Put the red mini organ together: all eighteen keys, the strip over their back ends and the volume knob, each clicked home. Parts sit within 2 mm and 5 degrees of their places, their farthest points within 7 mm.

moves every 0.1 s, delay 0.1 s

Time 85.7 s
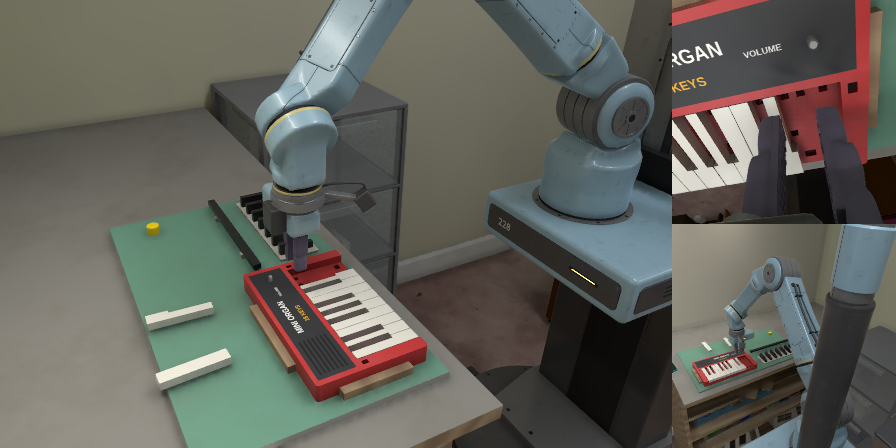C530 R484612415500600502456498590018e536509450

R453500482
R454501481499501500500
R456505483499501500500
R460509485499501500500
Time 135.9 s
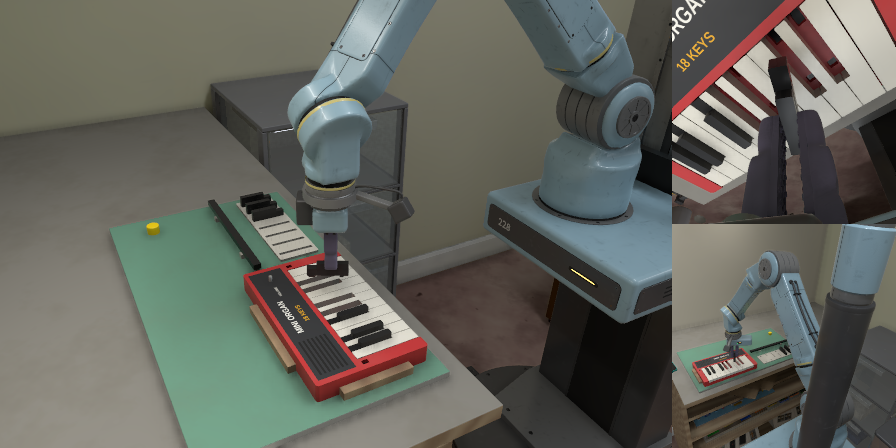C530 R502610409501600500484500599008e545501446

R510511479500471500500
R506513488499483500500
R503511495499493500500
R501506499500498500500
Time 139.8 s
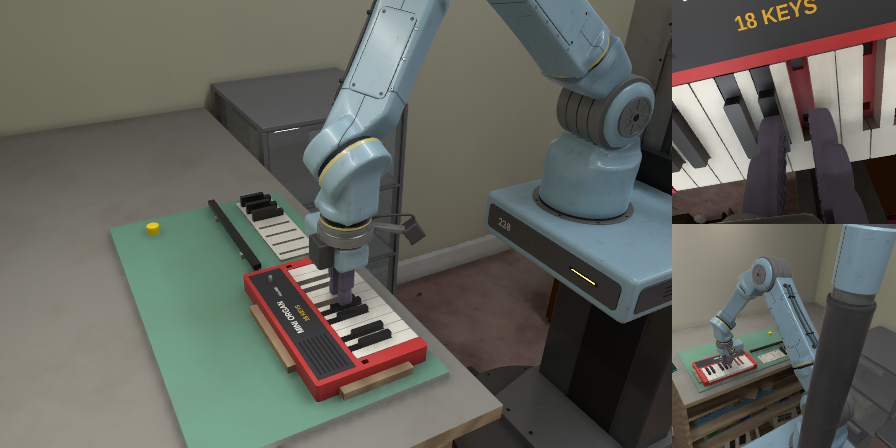C530 R504618404499600503455497589014e542506442

R499493501
R497486506
R494484514
R488490525499500500500
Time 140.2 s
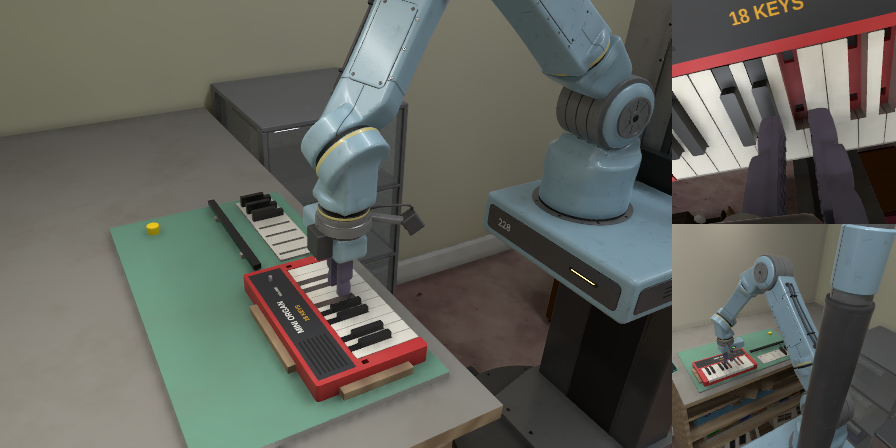C530 R503614407499600503455497589014e544503445

R483495536
R479498544
R478499547500500499500
R478500547
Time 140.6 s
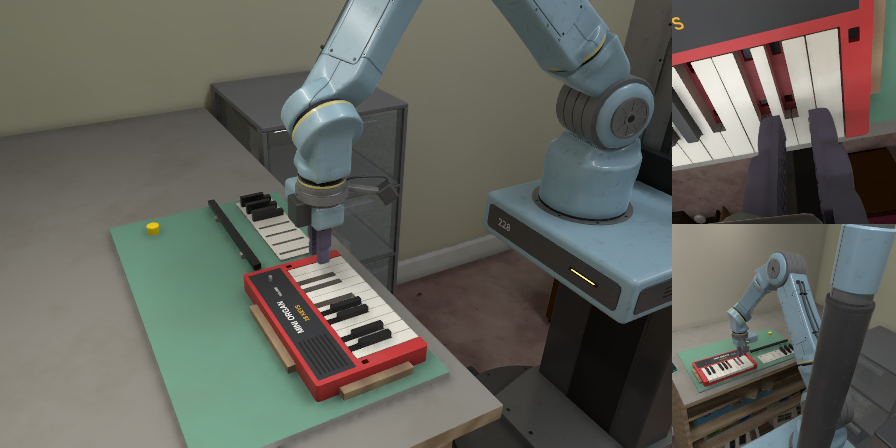C530 R494612425500600502455498589014e541502457

R477500547499500500500
R477500548
R477500548e490505533
R477500547
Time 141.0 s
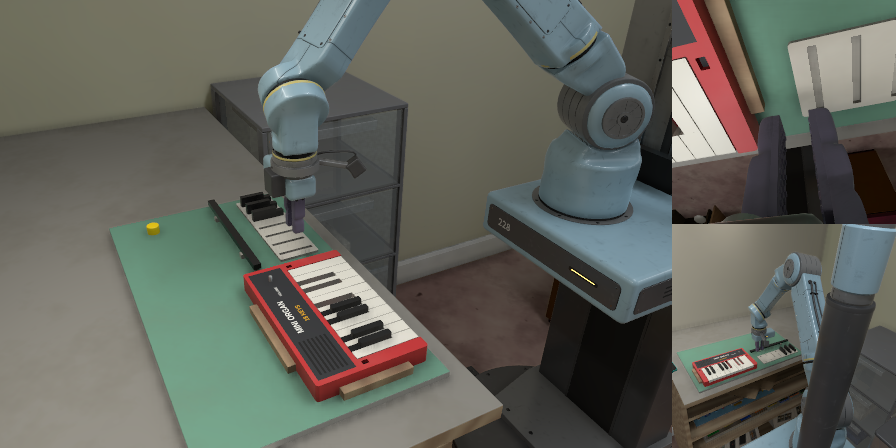C530 R484612446500600501455499589014e537503470

R477501547499500499500
R478501544
R480502542
R485507532
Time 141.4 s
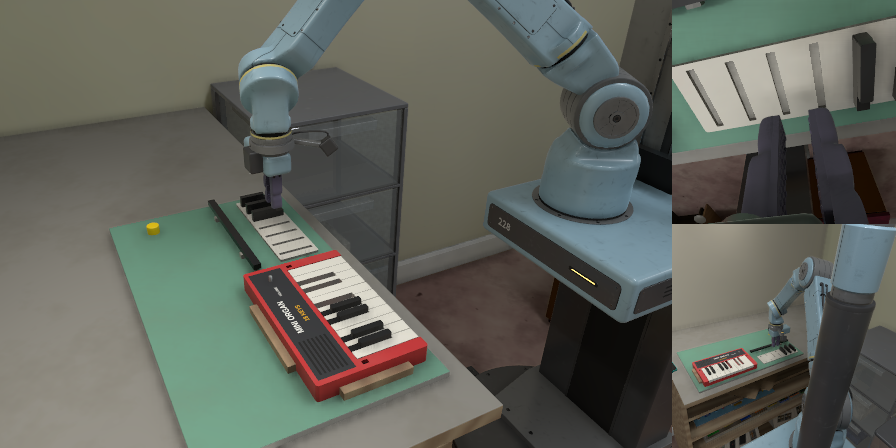C530 R475613465501600500455501589014e533507482

R489512523
R493513514
R496510507
R499506501
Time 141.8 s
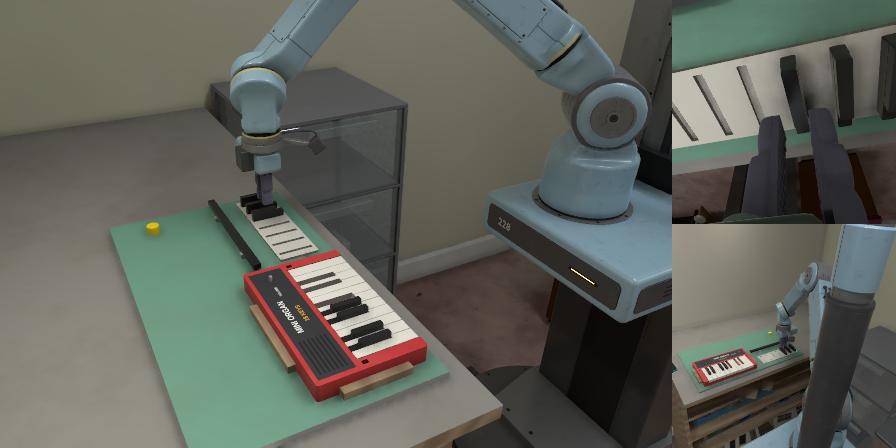C530 R472617472501600500455501589014e531510486

hold
hold
hold
R500504500499500500500
R500507501
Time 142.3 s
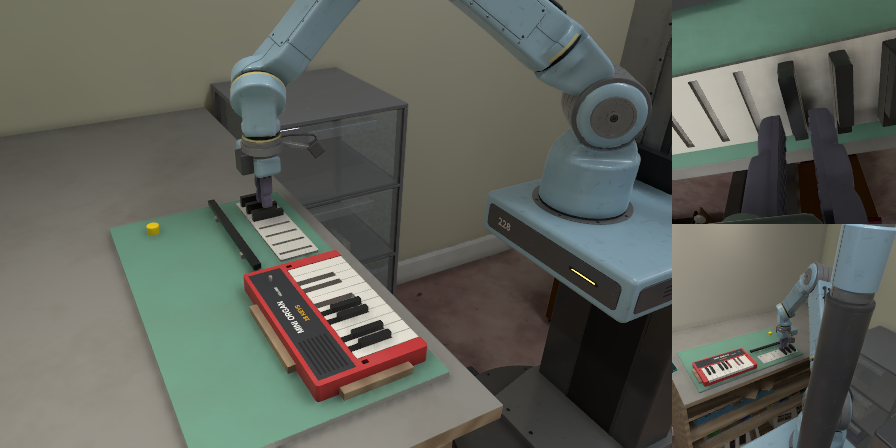C530 R471618472501600500455501589014e530512486

R500508501
R499506500
R499504500
hold
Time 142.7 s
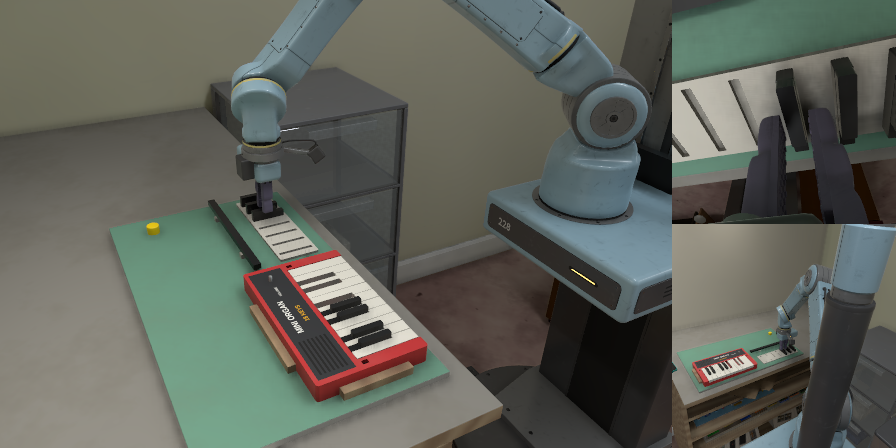C530 R471621472501600499455501589014e529513487

R500500501
R500500501500500500486
hold
hold
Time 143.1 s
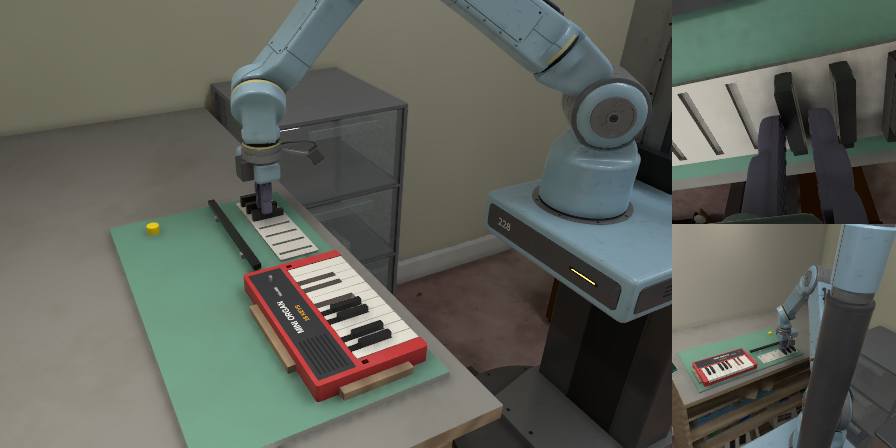C530 R471621473501600499455501589010e529513487

hold
hold
hold
R500496500
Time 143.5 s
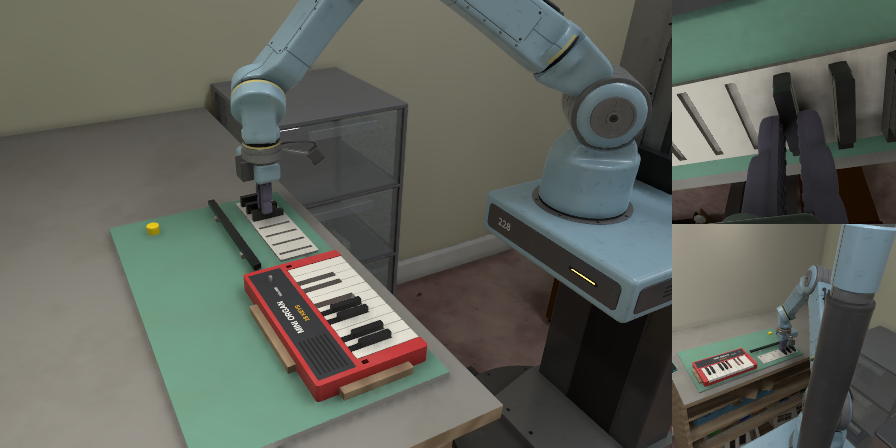C530 R471621473501600499455501589008e529513487

R500491500500501500500
R501486498500503500500
R503484495500507500500
R507482486500519500500
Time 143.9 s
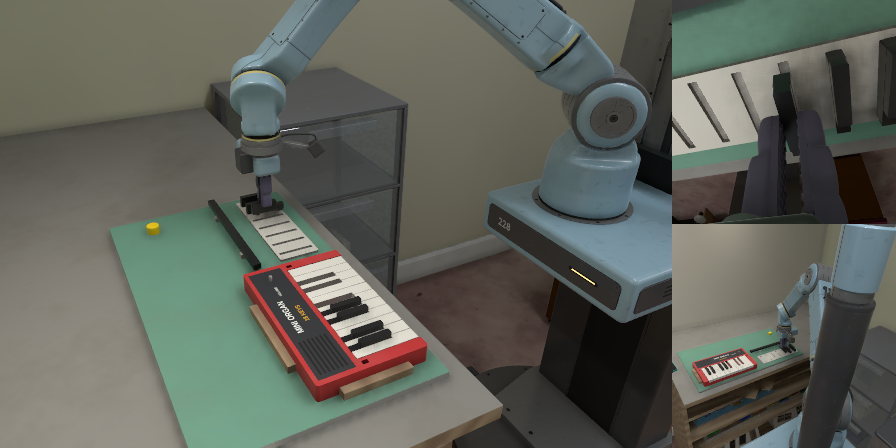C530 R472616472501600499460501591008e531510486

R511482477500532500500
R514487469500542500500
R516492465500548500500
R517495464500550500500
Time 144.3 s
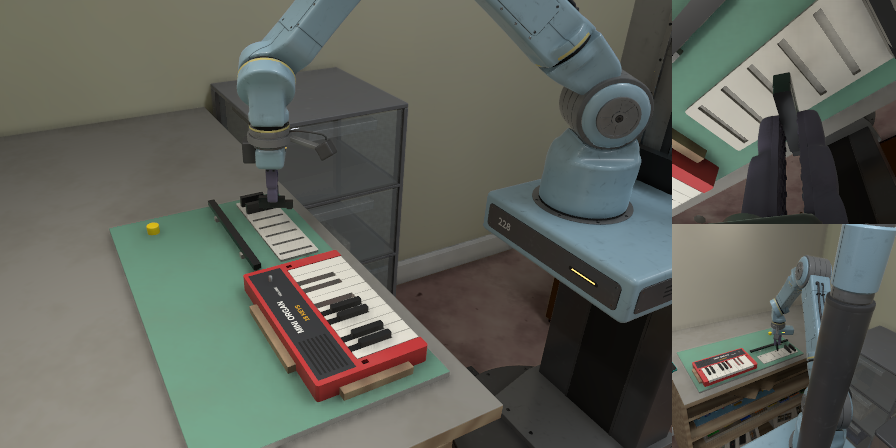C530 R477610459500600499517501598008e536503473

R517498463500551500500
R517500464499551499500
R517500464499551499500
R517500464500552500500e514497464
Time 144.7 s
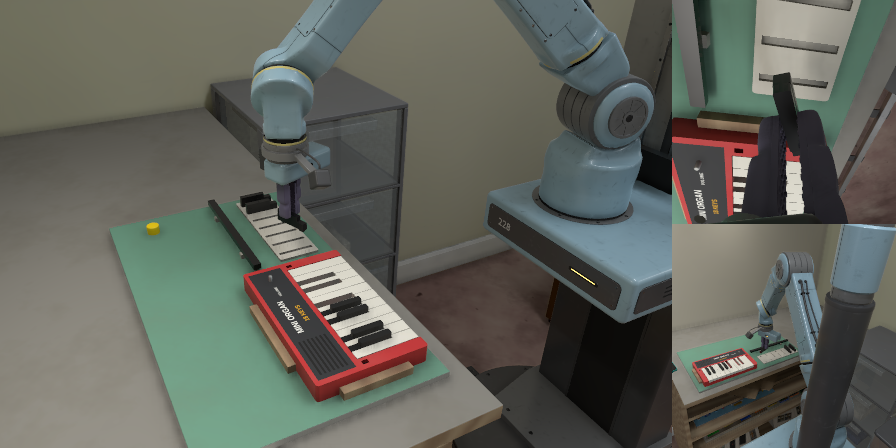C530 R485610444500600499581500559008e542501456

R518500463500552500500
R518501463500552500500
R518500462500554500500
R518500462499554499500
